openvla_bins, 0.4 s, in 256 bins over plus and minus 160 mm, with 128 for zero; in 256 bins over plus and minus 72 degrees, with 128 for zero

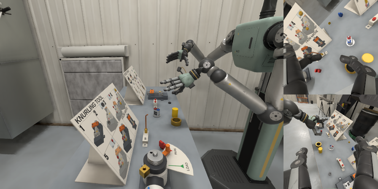R 263 -243 1002, -50 63 -59, -87 -34 37, 126, tips 0 -75 145, 23 74 147, 0 74 147, -23 74 147. L 165 -14 787, -74 58 35, 57 27 78, 44, tips 0 32 129, 23 -100 131, 0 -30 131, -23 -95 135. Base. Camera 475, -3 -94 -35

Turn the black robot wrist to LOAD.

128 128 128 128 128 128 255 128 128 128 128 128 128 128 128 128 128 128 128 149 153 140 155 110 100 89 128 128 128 128 128 128 128 128 128 128 128 128 128 128 128
